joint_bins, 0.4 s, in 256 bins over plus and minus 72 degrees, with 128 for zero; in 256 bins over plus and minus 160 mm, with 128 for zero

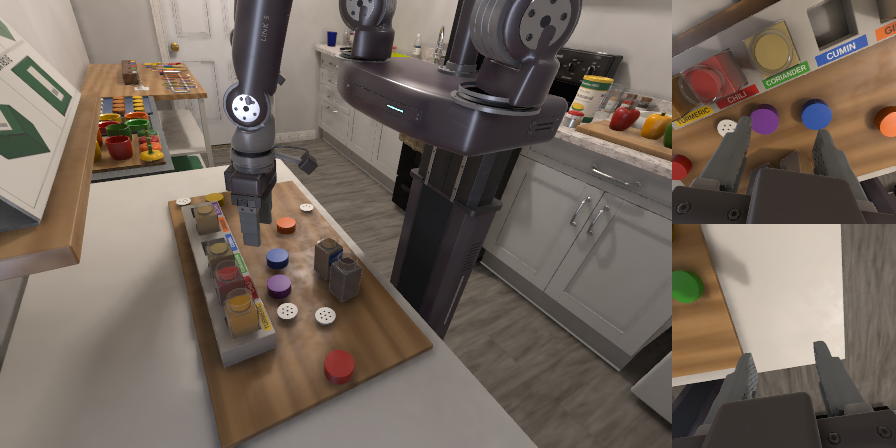R joints 50 30 40 101 0 9 -50, 266 -438 163, 0 0 -100, 0 -100 0, 56. L joints -24 43 30 94 0 13 -11, 397 38 140, 0 0 -100, -57 -82 0, 60. Torso joints 867. Base. Camera 525 525 495, -43 -71 -57, -88 47 7

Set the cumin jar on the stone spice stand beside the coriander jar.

128 130 128 127 128 127 128 153 122 113 146 154 127 98 86 164 133 128 128 128
